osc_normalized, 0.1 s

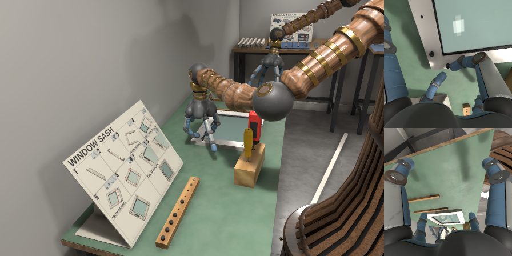R 418 -484 79, 12 32 -94, -42 87 25, 195, tips 0 -109 179, 110 0 179, 0 110 179, -110 0 179. L 688 78 41, 0 0 -100, -86 -51 0, 20, tips 0 20 163, 146 0 158, 0 -20 163, -143 0 160. Base. Camera 442 1147 653, 23 -86 -46, -97 -23 -6

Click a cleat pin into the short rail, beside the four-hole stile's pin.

[0.000, 0.000, 0.000, 0.000, 0.000, 0.000, -1.00, 0.000, 0.000, 0.000, 0.000, 0.000, 0.000, 0.000, 0.000, 0.000, 0.000, 0.000, 0.000, 0.030, 0.020, -0.002, -0.006, 0.000, 0.007, 0.80, 0.000, 0.000, 0.000, 0.000, 0.000, 0.000, 0.000, 0.000, 0.000, 0.000, 0.000, 0.000, 0.000, 0.000, 0.000]
